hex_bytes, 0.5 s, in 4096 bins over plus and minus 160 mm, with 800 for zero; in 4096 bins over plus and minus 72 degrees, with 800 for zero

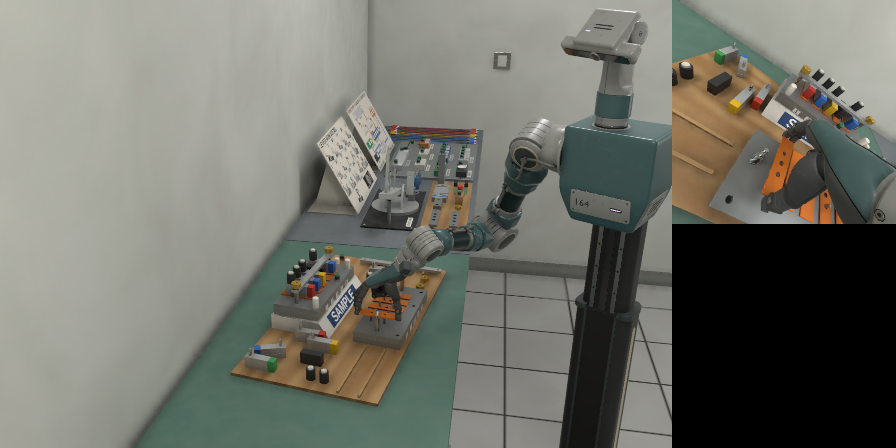R 98 891 1589, -3 100 -6, -93 -1 36, 91, tips 15 -5 124, 23 101 125, 6 101 125, -10 42 59, -22 41 53. Base. Camera 959, 0 38 93, 100 1 0

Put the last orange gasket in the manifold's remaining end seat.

7F77FF8AB81280F7FE3688028228018027F080B8007F28068017F28068037EF811800800800
